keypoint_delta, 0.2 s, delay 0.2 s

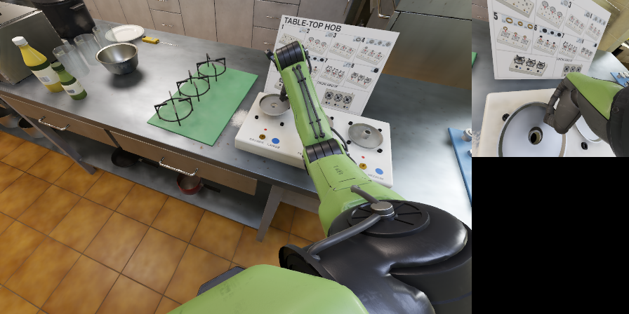R 189 488 605, -18 98 5, 84 13 52, 0, tips 19 38 106, 19 51 108, 7 45 63, -10 43 55. Base. Head -26 54. Camera 585, 0 81 58, 100 0 0

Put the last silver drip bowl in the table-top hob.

R500501499496500496503501501t501515490i503487489m500500500r500500500 B500500500 E500500
